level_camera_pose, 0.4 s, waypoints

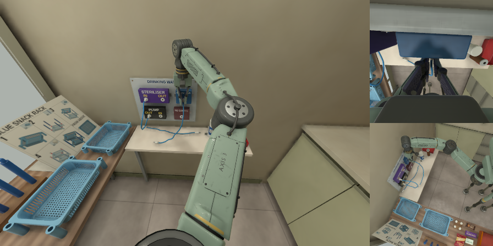R -9 325 611, 0 100 5, 100 0 -1, 9. Base. Head -16 38. Camera 563, 0 62 79, 100 0 0
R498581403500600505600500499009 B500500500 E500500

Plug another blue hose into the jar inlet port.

R498581402500600505600500499020
